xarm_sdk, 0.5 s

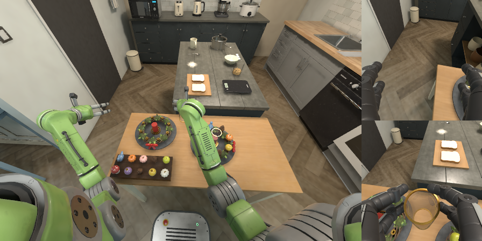R 648 15 1089, 80 14 -58, 18 -98 0, 30, tips 18 -29 145, 18 17 144, -18 34 146, -18 -34 146. L 579 492 1089, 80 15 -58, 18 -98 0, 126, tips 18 74 147, 18 -74 147, -18 -74 147, -18 74 147. Base. Head 3 50. Camera 110 6 1591, 63 3 -77, 5 -100 0
right.set_servo_cartesian([647.5, 14.8, 1089.0, 179.7, -54.7, 10.4])
right.set_gripper_position(199)
right.move_thumb(18.4, -28.8, 145.2)
right.move_index(18.4, 16.8, 143.9)
right.move_middle(-18.4, 34.1, 146.3)
right.move_ring(-18.4, -34.0, 146.3)
left.set_servo_cartesian([578.5, 491.8, 1088.7, 179.9, -54.8, 10.7])
left.set_gripper_position(850)
left.move_thumb(18.4, 74.0, 146.6)
left.move_index(18.4, -74.1, 146.5)
left.move_middle(-18.4, -74.1, 146.5)
left.move_ring(-18.4, 74.1, 146.5)
base.move(0.0, 0.0, 0.0)
head.move(2.9, 50.5)

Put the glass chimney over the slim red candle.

right.set_servo_cartesian([642.3, 142.3, 1087.4, 180.1, -54.8, 10.3])
right.set_gripper_position(197)
right.move_thumb(18.4, -29.1, 145.2)
right.move_index(18.4, 16.7, 143.9)
right.move_middle(-18.4, 20.3, 143.6)
right.move_ring(-18.4, -20.2, 143.6)
left.set_servo_cartesian([578.3, 491.6, 1088.9, 179.9, -54.8, 10.6])
